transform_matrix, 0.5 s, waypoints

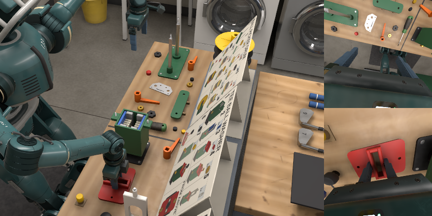R 454 -156 20, 0 0 -100, -5 100 0, 34. L 380 313 299, 0 0 -100, 0 -100 0, 110. Base. Camera 823 -865 1137, -20 69 -69, 96 29 1
right matrix: -0.999 -0.051 0.005 0.454 -0.051 0.999 0.001 -0.156 -0.005 0.000 -1.000 0.020; gripper: 0.034
left matrix: 1.000 0.001 0.000 0.380 0.001 -1.000 -0.001 0.313 0.000 0.001 -1.000 0.299; gripper: 0.110
base: 0.000 0.000 0.000

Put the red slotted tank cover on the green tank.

right matrix: -0.992 -0.129 0.006 0.454 -0.129 0.992 0.001 -0.156 -0.006 0.000 -1.000 0.045; gripper: 0.001
left matrix: 1.000 0.001 0.000 0.381 0.001 -1.000 -0.001 0.313 0.000 0.001 -1.000 0.299
